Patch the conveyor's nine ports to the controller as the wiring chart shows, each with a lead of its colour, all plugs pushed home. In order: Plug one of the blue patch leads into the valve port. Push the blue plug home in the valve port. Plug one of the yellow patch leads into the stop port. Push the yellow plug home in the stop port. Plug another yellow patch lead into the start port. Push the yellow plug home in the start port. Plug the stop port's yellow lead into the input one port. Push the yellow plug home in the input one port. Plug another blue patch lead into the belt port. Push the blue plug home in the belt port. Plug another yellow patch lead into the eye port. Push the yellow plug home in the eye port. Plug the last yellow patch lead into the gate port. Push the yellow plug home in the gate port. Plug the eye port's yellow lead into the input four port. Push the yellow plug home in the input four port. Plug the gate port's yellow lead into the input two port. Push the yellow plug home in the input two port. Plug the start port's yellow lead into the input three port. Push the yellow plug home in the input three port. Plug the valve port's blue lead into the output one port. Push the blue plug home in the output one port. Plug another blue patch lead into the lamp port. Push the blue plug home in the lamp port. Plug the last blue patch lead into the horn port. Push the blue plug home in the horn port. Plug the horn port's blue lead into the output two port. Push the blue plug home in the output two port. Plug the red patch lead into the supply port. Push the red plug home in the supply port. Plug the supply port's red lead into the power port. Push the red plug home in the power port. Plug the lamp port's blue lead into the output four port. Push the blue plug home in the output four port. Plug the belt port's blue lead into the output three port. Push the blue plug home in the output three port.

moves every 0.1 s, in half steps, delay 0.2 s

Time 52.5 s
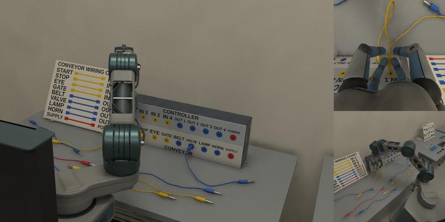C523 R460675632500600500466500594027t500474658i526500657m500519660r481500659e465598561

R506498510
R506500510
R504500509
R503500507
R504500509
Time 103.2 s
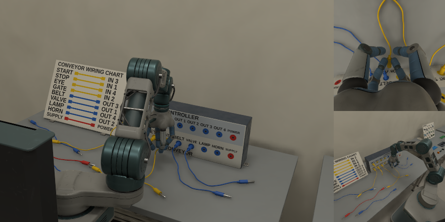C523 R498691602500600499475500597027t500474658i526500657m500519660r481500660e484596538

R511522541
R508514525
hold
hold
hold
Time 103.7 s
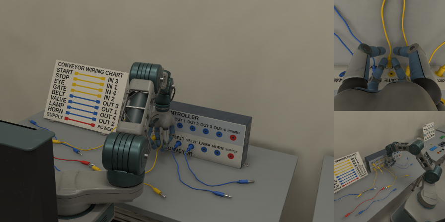C523 R500696613500600499465500594027t500474658i526500657m500519660r481500660e485603549

R493506505
R489510509501498497500
R494508511
R502502510
R506498510
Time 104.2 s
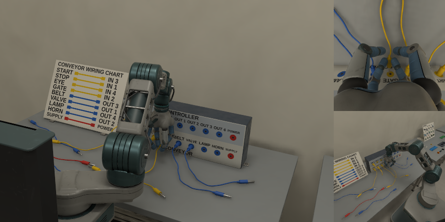C523 R499697614500600500465500594027t500474658i526500657m500519660r481500660e484603549

R505498511
R502498510
R504500509
R506500508
R505500511
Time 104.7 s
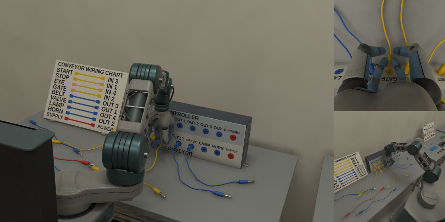C523 R499697617501600500465500594027t500474658i526500657m500519660r481500660e484604552

R505500513
R506500515
hold
hold
R502498506
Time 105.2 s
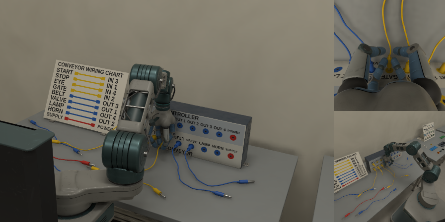C523 R501697619501600500465501594026t500474658i526500657m500519659r481500660e485606554

hold
Rm500497498r502500498
R501498502m500499499r501500499
R500500500502500499500t500499500i501500500m500501500r499500500
R498508494515500494500t500496500i504500500m500502500r498500500e495494467
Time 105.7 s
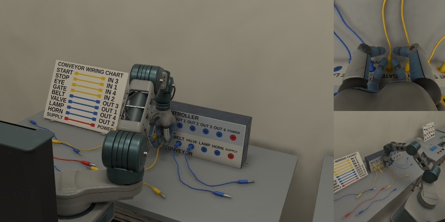C523 R501697620501600500465500594028t500474658i526500657m500520659r480500659e485605554

R496516491528502488500t500495500i505500500m500504500r496500500
R495514489535502485500t500499500i501500500
R497510497535502485500i498500500m500502499
R500504500522500491500t500502500i498500500m500503499r497500499
R501500497m500503499r497500499
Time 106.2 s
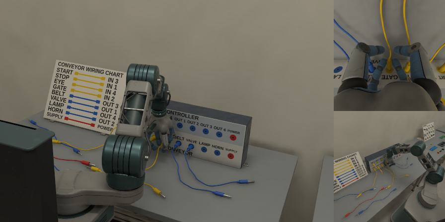C523 R500699619510598520465485592035t500470658i530500657m500524660r476500660e482603545

R500500500502500499500m500506499r494500499
Rm500503499r496500499
Rr498500499
Rt500506500i494500500m500492499r509500499
R500498500t500512500i488500500m500487500r513500500
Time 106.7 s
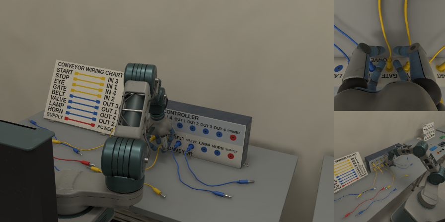C523 R500699619513596527464479591039t500472658i528500657m500529658r471500658e481601540

Rt500512500i488500500m500487500r513500500
Rt500503498i495500497m500495497r505500497
R500500500498502501500t500512494i481500491m500479489r522500489
Rt500519489i471500482m500467480r534500480
R501500502t500523487i467500477m500461474r540500473
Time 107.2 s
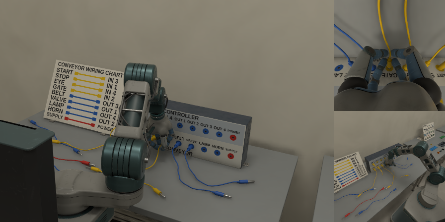C523 R500699619513596527465479591019t500483656i517500656m500521658r479500658e481601540

R502500506i469500478m500461474r540500473
R504500509t500517490i471500480m500463475r539500474
R505498513t500516490i472500481m500464476r537500475
R506498515i473500482m500465477r536500476
R507498517t500515491i474500482m500466478r535500477
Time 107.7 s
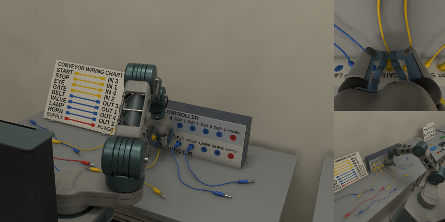C523 R501699620512596526465480592010t500490654i511500654m500519657r481500658e481601541

R508498518t500514491i475500483m500467479r534500478
R507500517t500513492i476500484m500467480r534500479
Rm500468480r533500479
Ri477500485r533500480
Rm500468481
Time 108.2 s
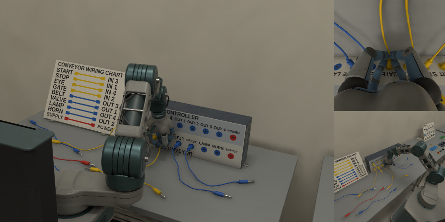C523 R501699621512596525465480592010t500490654i511500654m500519658r481500658e481602543

Rt500513493m500469481r532500480
hold
R505500511t500512493i478500486r532500481
R508498514m500470482r531500481
R510498518
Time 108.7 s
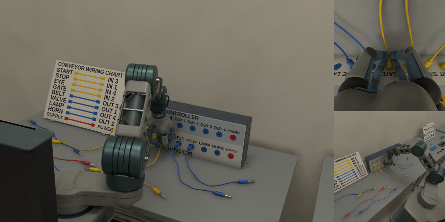C523 R501699622512596525465480592010t500490654i512500655m500519658r481500658e481602543

R508500518t500511493i479500487m500471483r530500482
hold
Rt500511494r530500483
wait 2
R503500507t500509494i482500489m500474485r527500484
R498498496t500499499i495500496m500487493r514500492
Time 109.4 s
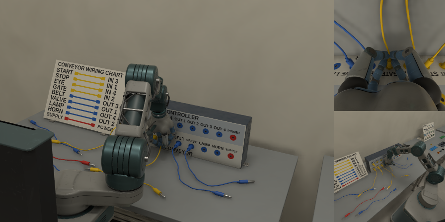C523 R502699622512596525465481592010t500490654i512500655m500519658r481500658e482603544

R490490476t500488502i509500501m500502498r499500497
R478476453t500485503i514500503m500507500r494500499
R468458424t500485503i515500503m500507500r494500499
R468446418500502500500t500493502i509500502r495500501
R477462429496516502500t500499500i503500500m500502500e480466432
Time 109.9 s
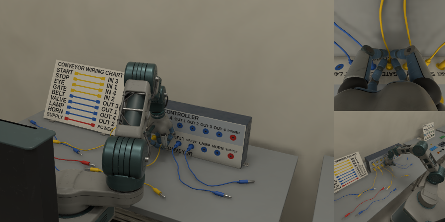C523 R500697618513596526465480592023t500479656i519500656m500521657r478500657e480599539

R487478443494534502500t500501500
R495490446493550505500i499500500
R499494442492562506500
R503498429490572508500
R504502422491580510500
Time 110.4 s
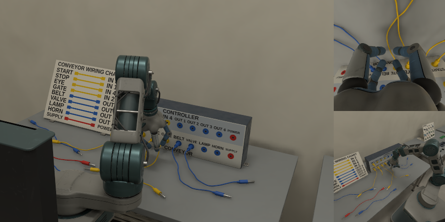C523 R494688600516596521487481597034t500473658i527500657m500526657r473500658e475590524

R506504417494584511500
R508506416494586511500
R510506416497588512500e506496456
R510506416499588513500
R509506414502586514500
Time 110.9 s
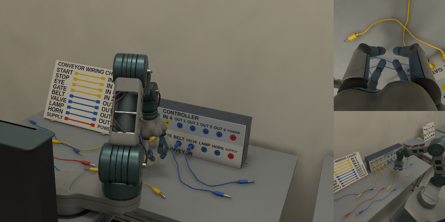C523 R496689579516599503556488582034t500473658i526500657m500526657r473500658e475587517

R507506419503580512500
R507506428504572509500
R506504437506564508500
R506504448505554507500
R506502458504544505500
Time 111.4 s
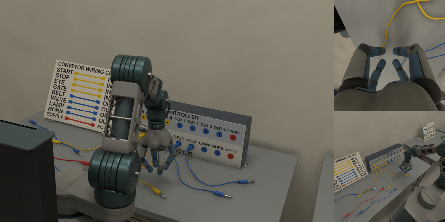C523 R497691557505600497598496521034t500473658i526500657m500526657r473500658e476585502

R503502477502524504500
R501500491501508502500
hold
hold
R489528515
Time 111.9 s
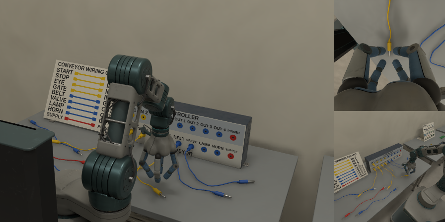C523 R498691548500600500599500489034t500473658i526500657m500526657r473500658e476583495

R478554531e504528546
R476562532e503532549
R484554518500502500500e506524541
R493544509
R498534505
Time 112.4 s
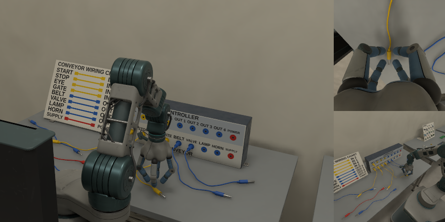C523 R495700553500600499599500489034t500473658i526500657m500526657r473500658e477587502

R498518501
hold
hold
hold
Rm500493501r507500501
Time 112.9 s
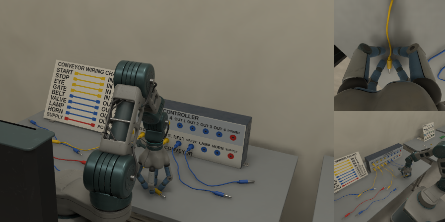C523 R494707554500600499599500488034t500473658i526500657m500526657r473500658e478590507

hold
Rm500493500r507500500
Rm500493499r508500499
Rm500491498r510500498
Rm500491498r511500497
Rm500489497r513500495
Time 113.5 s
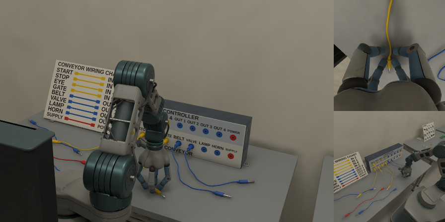C523 R494707554500600499599500488028t500473658i526500657m500520659r479500659e478590507

Rm500487495r515500493
Rm500485493
hold
hold
R500496500
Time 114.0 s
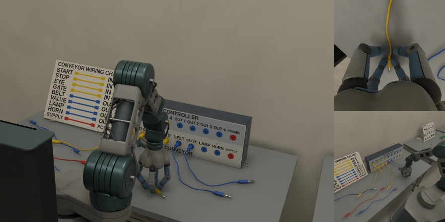C523 R494707554500600499599500488027t500473658i526500657m500519660r481500660e478590507

R500488500
R500476500
R500464500
R500454500
R500452500
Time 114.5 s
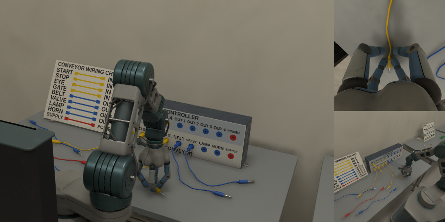C523 R494705554500600499599500488026t500473658i526500657m500519659r481500660e477589505

R500470500
R500490500
hold
hold
R501476532
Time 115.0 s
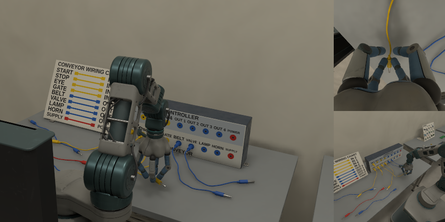C523 R494696554500600499599500488026t500473658i526500657m500519659r481500660e476586501

R501456560500498500500
R501456565500484500500
R500468552500470500500
R501474543500456500500
R502476540500444500500
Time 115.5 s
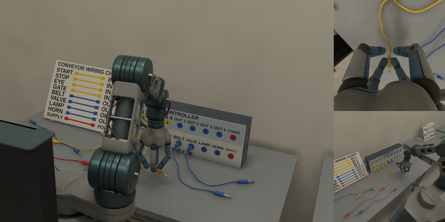C523 R494689563500600499600500492026t500473658i526500657m500518659r481500660e477586505

R502476545500432500500
R501474549500426500500e505512533
R501472554500422500500e504510531
R500470552500420500500e505508533
R501472554500420500500e505512537
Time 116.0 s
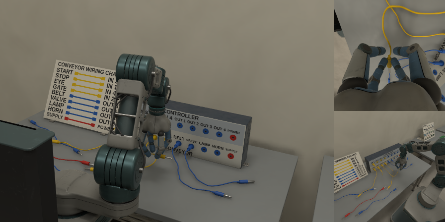C523 R494682575500600499589500545026t500473658i526500657m500518659r481500660e479587512

R502472556500420500500e506510539
R501472554500420500500e506508541
R502476556500422500500
R504480555500424500500
R506484552500428500500
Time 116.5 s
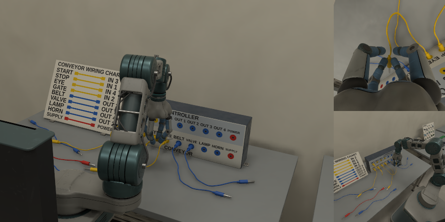C523 R495674589500600499536501593026t500473658i526500657m500518659r481500660e480589522

R506490545500438500500
R506496541502448499500
R510502544502462499500
R514506548500478500500
R516516548500490500500
